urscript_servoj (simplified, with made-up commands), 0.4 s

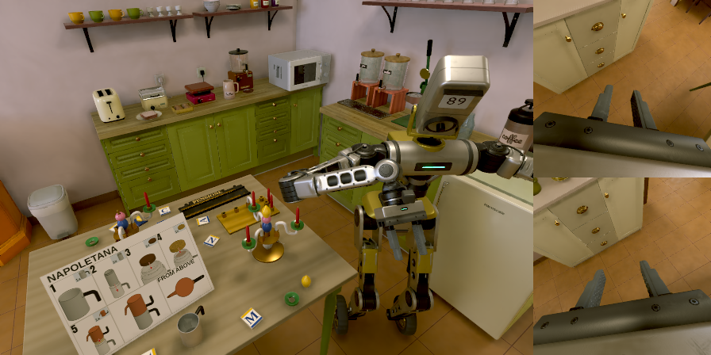R joints 84 60 -56 127 -110 86 49, 464 -197 341, 68 18 -71, 25 -97 0, 56. L joints 77 57 -48 127 -112 91 48, 464 196 340, 68 -17 -72, -24 -97 0, 30. Torso joints 418. Base. Camera 990 -517 914, -83 -4 -55, -3 100 -3
right: servoj([1.4594, 1.0421, -0.9708, 2.2207, -1.9154, 1.5035, 0.8481])
right: rq_move(124)
left: servoj([1.3479, 0.9902, -0.8394, 2.2206, -1.9538, 1.5851, 0.8307])
left: rq_move(185)
set_torso([0.418])
set_base([0.000, 0.000, 0.0000])

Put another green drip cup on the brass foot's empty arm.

right: servoj([1.4609, 1.0419, -0.9704, 2.2235, -1.9151, 1.5057, 0.8505])
left: servoj([1.3477, 0.9929, -0.8374, 2.2239, -1.9523, 1.5847, 0.8317])
set_base([0.010, 0.000, -0.0150])
